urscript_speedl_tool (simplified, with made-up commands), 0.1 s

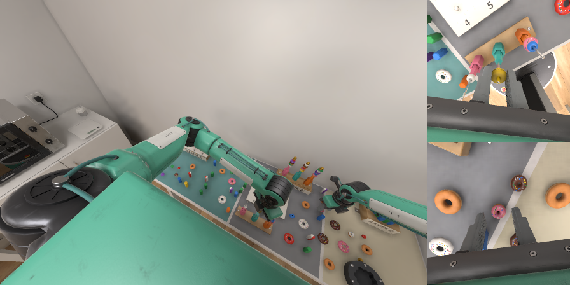R 554 757 230, 0 100 0, 100 0 5, 38. L 195 636 186, 0 100 1, 31 1 -95, 20. Base. Camera 789, 0 75 67, 100 0 0

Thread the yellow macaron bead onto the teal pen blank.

right: speedl(in_tool([0.002, -0.002, 0.045, 0.00, 0.00, 0.00]), a=5)
right: rq_move(167)
left: speedl(in_tool([0.000, 0.002, 0.097, 0.00, 0.00, 0.00]), a=5)
left: rq_move(226)
set_base([0.000, 0.000, 0.00])
